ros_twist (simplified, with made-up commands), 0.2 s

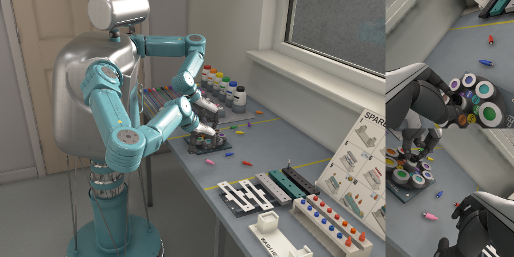R 410 -200 74, 0 0 -100, 91 42 0, 28, tips 17 17 106, 16 76 107, 6 44 74. L 436 5 70, 0 0 -100, -100 -9 0, 8, tips 15 -31 124, 16 -63 125, 7 -44 72. Base. Camera 361 -1306 725, 1 89 -45, 100 0 1

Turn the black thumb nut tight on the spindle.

right_twist: {linear: {x: 0.000, y: 0.000, z: 0.000}, angular: {x: 0.00, y: 0.00, z: 0.00}}
right_gripper: {position: 0.028}
right_thumb: {thumb_x: 0.000, thumb_y: 0.000, thumb_z: 0.000}
right_index: {index_x: 0.000, index_y: 0.000, index_z: 0.000}
right_middle: {middle_x: 0.000, middle_y: 0.000, middle_z: 0.000}
left_twist: {linear: {x: 0.003, y: 0.001, z: 0.002}, angular: {x: 0.01, y: -0.01, z: -0.48}}
left_gripper: {position: 0.000}
left_thumb: {thumb_x: 0.004, thumb_y: -0.035, thumb_z: -0.019}
left_index: {index_x: 0.008, index_y: 0.035, index_z: -0.021}
left_middle: {middle_x: 0.000, middle_y: -0.001, middle_z: -0.014}
cmd_vel: {linear: {x: 0.000, y: 0.000}, angular: {z: 0.00}}
